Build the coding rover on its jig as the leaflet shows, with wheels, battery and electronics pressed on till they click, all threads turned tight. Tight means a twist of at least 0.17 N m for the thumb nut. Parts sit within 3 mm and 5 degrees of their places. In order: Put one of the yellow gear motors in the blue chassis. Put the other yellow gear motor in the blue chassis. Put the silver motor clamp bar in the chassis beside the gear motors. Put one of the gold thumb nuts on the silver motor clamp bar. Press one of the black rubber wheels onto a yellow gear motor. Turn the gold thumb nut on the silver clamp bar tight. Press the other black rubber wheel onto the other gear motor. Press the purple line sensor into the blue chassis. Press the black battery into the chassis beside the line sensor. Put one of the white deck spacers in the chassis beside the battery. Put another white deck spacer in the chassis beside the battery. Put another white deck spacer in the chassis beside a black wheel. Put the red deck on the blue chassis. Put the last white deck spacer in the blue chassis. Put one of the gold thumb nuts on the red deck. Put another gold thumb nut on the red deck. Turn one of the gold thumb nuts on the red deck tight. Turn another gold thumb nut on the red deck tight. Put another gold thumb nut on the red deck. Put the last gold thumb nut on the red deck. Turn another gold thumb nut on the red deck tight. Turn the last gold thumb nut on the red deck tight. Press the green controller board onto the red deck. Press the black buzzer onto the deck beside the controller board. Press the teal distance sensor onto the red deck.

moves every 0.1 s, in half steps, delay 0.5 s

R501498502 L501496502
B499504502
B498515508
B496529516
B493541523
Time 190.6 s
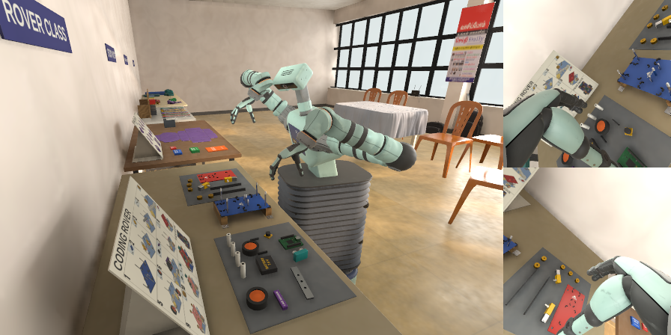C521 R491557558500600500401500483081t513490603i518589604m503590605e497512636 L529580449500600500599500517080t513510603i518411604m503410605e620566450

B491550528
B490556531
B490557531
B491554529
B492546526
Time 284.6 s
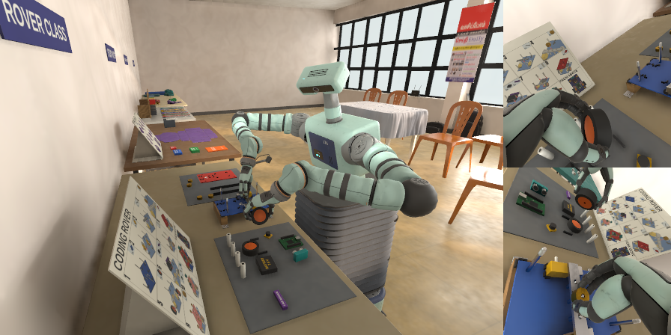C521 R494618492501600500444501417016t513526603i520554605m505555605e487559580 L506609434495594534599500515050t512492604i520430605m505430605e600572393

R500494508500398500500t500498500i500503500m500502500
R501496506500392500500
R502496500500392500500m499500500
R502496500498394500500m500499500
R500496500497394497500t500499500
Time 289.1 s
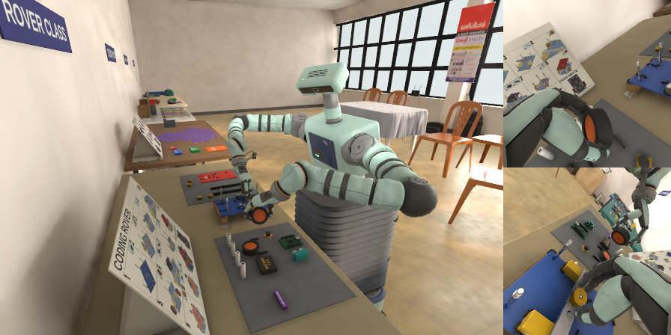C521 R494618492500600500545501411026t505521603i521558605m505559606e487567582 L506609434495594534599500515050t514492605i520429605m506430606e600572392

Rt500503500i500499500m500499500
R503502505500504500500t501512497i499497499m500497498
R501502502500528500500t503522493i498492497m499492496
R501500502502556500500t503525490i498490496m499490495
R501498502500570500500t503523491e497490555 Lt502485499
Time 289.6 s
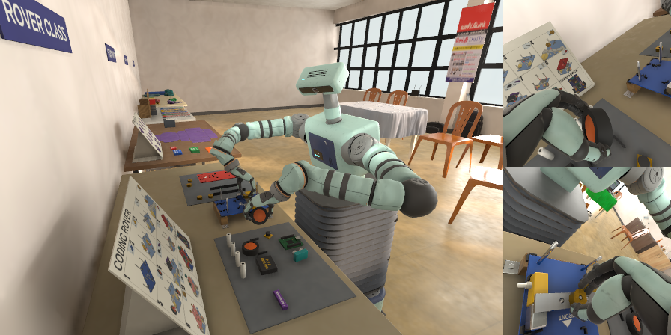C521 R494618492500600500594499466021t513522605i520555605m505555606e487571568 L506609434495594534599500515050t513492605i520429605m506430606e600572392

R501498502500574500500t504523491i498489496m500487495
R500498500500572500500t506523492i498490497
R500496500500570502500t509523492i499492498m499485494
R498496500498546501500
Rt514523491m498484493
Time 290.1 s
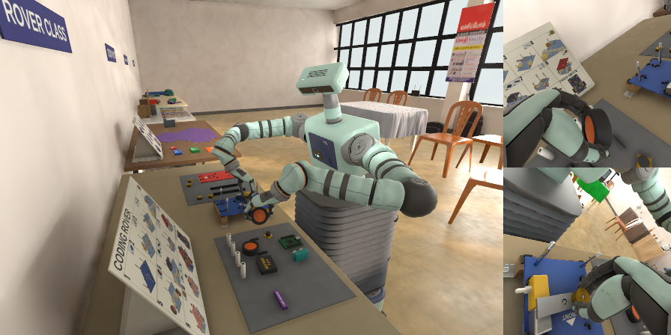C521 R494619492500600501580500441016t511525604i520552604m505555605e487570577 L506609434495594534599500515050t512492604i520430605m506430606e600572393

R498498501500504500500
Rt515521492i498495498m499485494
Rt515520493
Rt512516495i498496498m499488495
R498496500t505506499i499498500m500495499 L501486502
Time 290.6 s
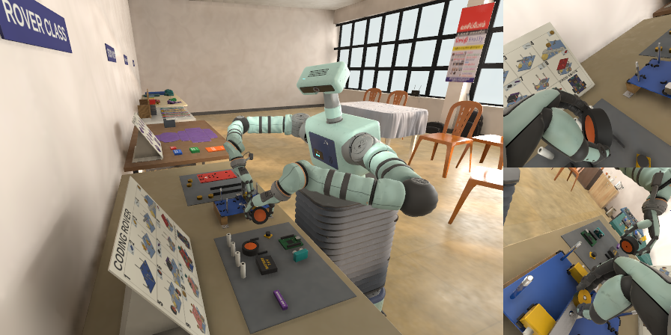C521 R495619492500600500538500408014t505526603i521549604m505556605e487566585 L506609434495594534599500515050t513492605i520430605m506430606e600572393

Rt499500500i500501500m501500500 L501472502
R498494501t500499500m500501500 L502452500
Rt500499500i500502500m500502500 L502438500
R498494501t501498500i500502500m500502500 L500444502
R500492502t501495500i500506500m500505499 L500460502
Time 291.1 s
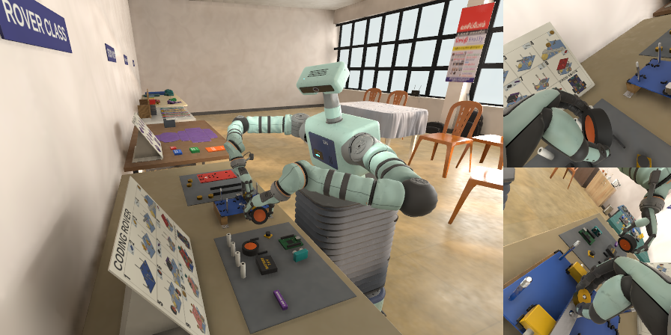C521 R495619492500600500538500408015t506525603i521549604m506556606e487566585 L506608434495594534599500515050t513492605i520430605m506430606e600571393

R500486502t505493500i499509500m500505499 L501478502
R501478502t506494501i498510500m499502500
R501460502t505497501i498506500m499500500
R501442502t503499501i499502500
R503442503t502500500i500499500
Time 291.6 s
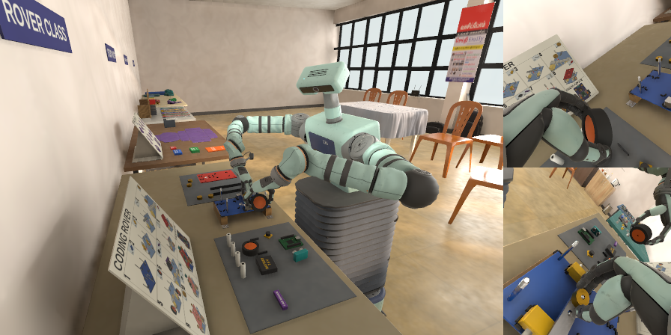C521 R494618492500600500537500407022t505522603i522554605m506560606e487565585 L506595434495594534599500515050t513492605i520430605m506430606e599565393

R501452502
R500472502t501500500 L501496502
R501494502
R501502502
hold
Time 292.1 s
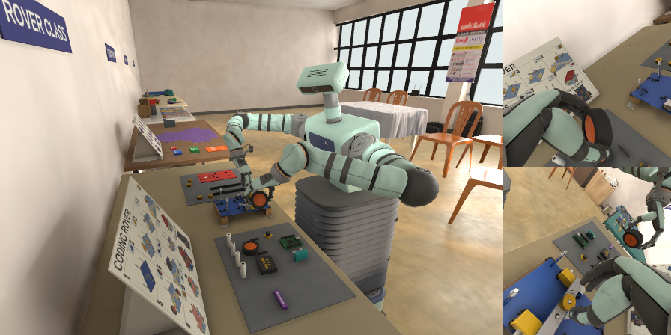C521 R494607492500600500537500407033t511517604i520562605m505562605e487559586 L506595434495594534599500515050t513492605i520430605m506430606e599565393

hold
hold
hold
hold
L502498500
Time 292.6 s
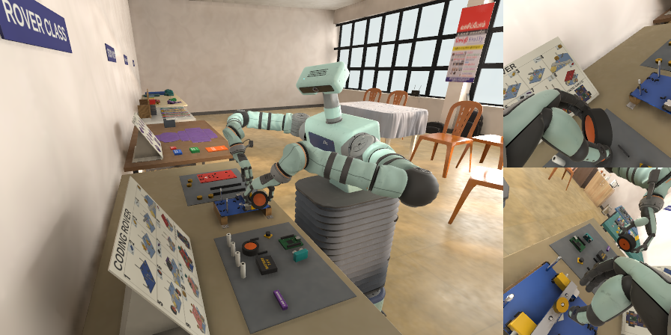C521 R494604492500600500538500407032t512517604i520562605m505562605e487558586 L506595434495594534599500515050t513492605i520430605m506430606e599565393

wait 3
B500506500
B500518500
L503498497500500500500 B500531500
L507500489 B500542499
B500551499
B500557500
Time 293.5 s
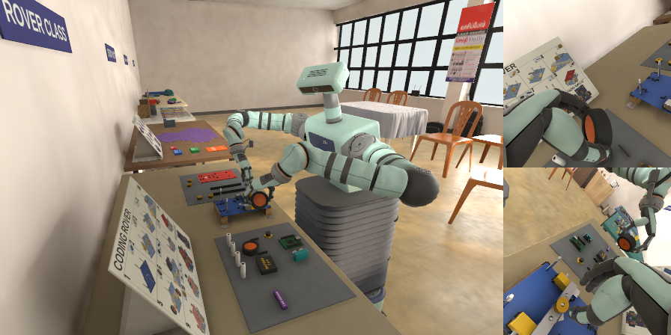C521 R494604492500600500538500407032t512517604i520562605m505562605e488558585 L506595434495594534599500515050t513492605i520430605m506430606e600565392

B500560500
B500560499
B499557499
B499552500
B500543500
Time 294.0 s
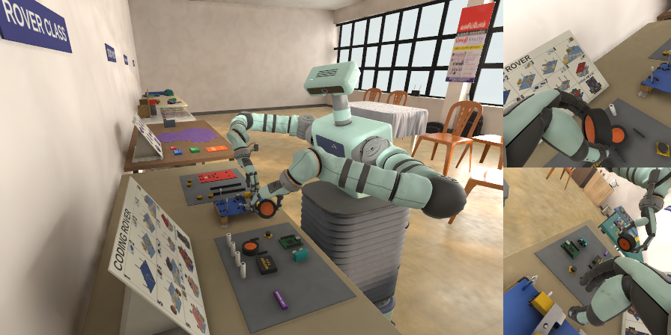C521 R502604472500600500537500407032t512517604i520562605m505562605e496558562 L514595414495594534599500515050t513492605i520430605m506430606e608565369

B500532500
R498498508 B500520500
hold
hold
hold
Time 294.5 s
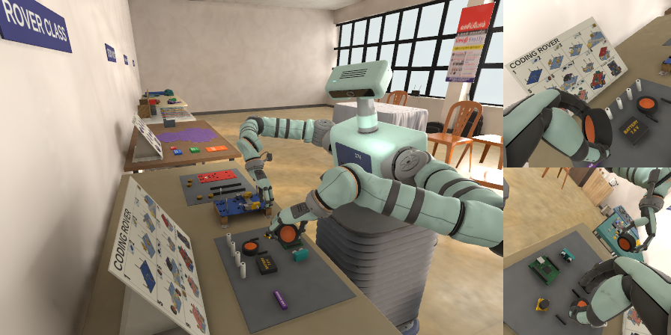C521 R513604442500600500537501407032t512517604i520562605m505562605e506558534 L525595384495594534599500514050t513492605i520430605m506430606e618565341

hold
hold
hold
hold
hold
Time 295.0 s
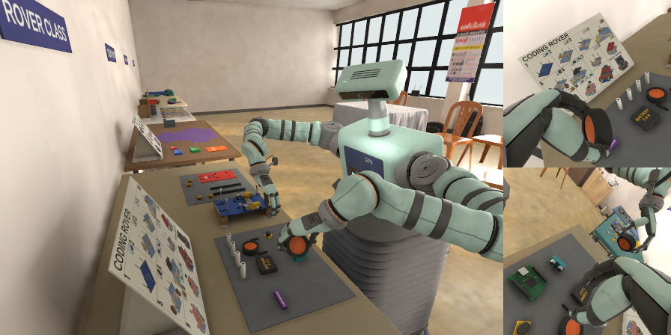C521 R514604436500600500537500407032t512517604i520562605m505562605e508558530 L526595379495594534599500514050t513492605i520430605m506430606e619565336

R499498504500500502500t500499500i500501500m500501500
R493508496495500511500t500494500i500507500m500506500
R482522489489502526500t500488500i500512500m500512500
R462544480480504547500t500483500i500516500m500516500
R446564475474502564500t500486500i500513500m500514500 Lt502485498m499507498
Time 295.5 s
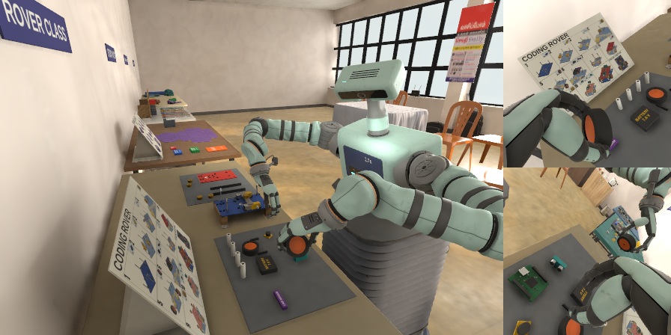C521 R515604436500600500537500407032t512517604i520562605m505562605e508558529 L527595378495594534599500514050t513492605i520430605m506430606e619565336

R452570476475502560500
R466566479480500547500
R480550489489500528500
R495530497495502513500
R501512502
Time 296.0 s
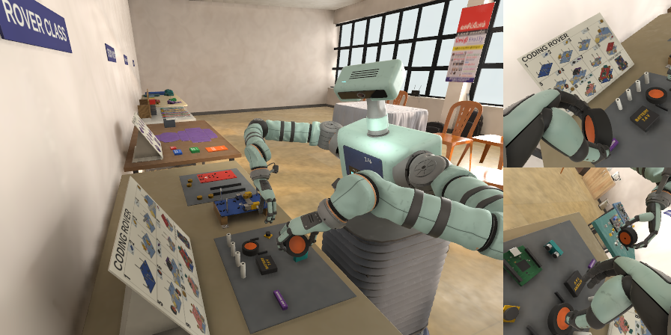C521 R507612432473596490535500406058t512504605i520575605m505575606e508563530 L527595378495594534599500514050t513492605i520430605m506430606e619565336

R501502502
hold
hold
Lt500485499m500506499
hold
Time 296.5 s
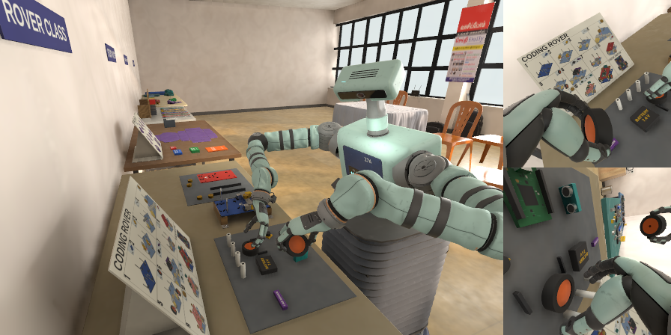C521 R499626428446582480535500406070t512498604i520580605m505581605e508576530 L527595378495594534599500514049t514492604i520429605m505430605e619565336

hold
R502496500
hold
hold
hold
R504504501
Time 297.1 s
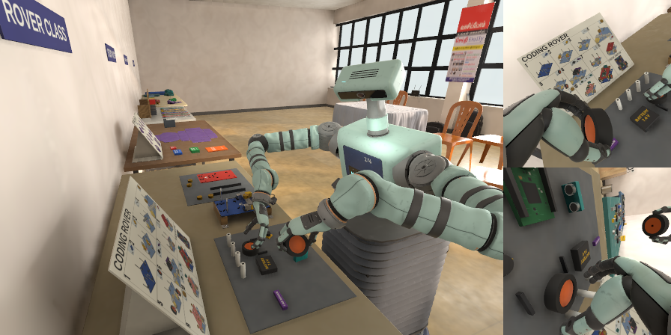C521 R499626428446582480534500406070t512498604i520580605m505581605e508576529 L527595378495594534599500514049t514492605i520430605m505430605e619565336

R504512501500498500500
R502522500
R501530502 Lt499485498
R501526502
R501514502
R503506503
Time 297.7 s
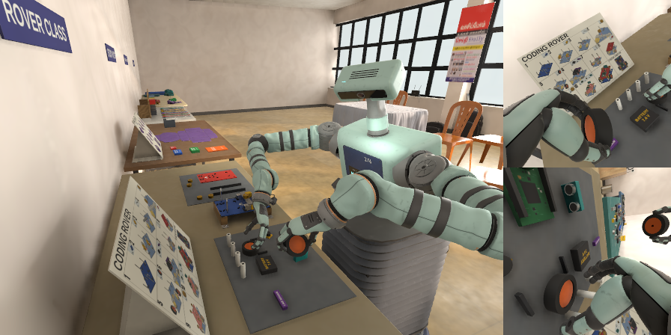C521 R499627427446582480535500406070t512498604i520580605m505581605e509577529 L527595378495594534599500514049t514492605i520430605m505430605e619565336

hold
hold
Rt501503500i500496500m500497500
Rt501505500i500494500m500495500
Ri500494500
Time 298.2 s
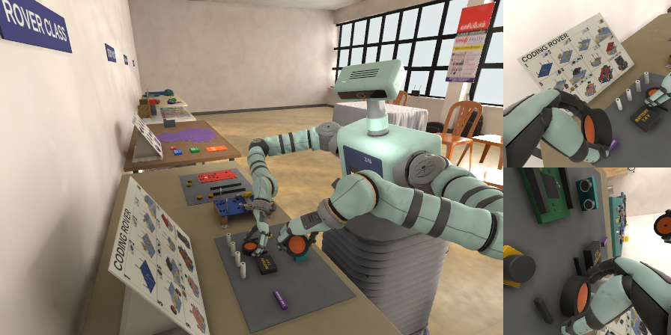C521 R499634427446582480535500406070t512498604i520580605m505581605e509582529 L527595378495594534599500514049t512492604i520430605m505430605e619565336

Rt500505500i500494500m500495500
Rt500505500i500494500m500495500
Rt500505500i500494500m500495500
Rt500505500i500494500m500495500
Rt500499500i500499500m500495500
Rt500499500m500495500 Lt502485499m501506499
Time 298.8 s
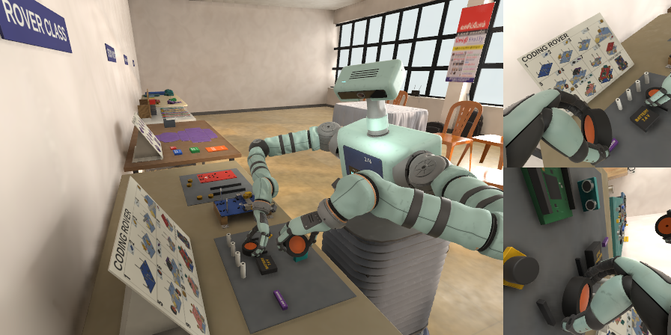C521 R499634427446582480535500406059t513503605i520574605m505576605e509582529 L527595378495594534599500514049t512492604i520430605m505430605e619565336

Rt500505500i500497500m500498499
Rt500515499i499493500m500496499
Rt501523497i499490499m500493498
R500496502t501523497i499489499m500491498
R500486502i499488499m500489498
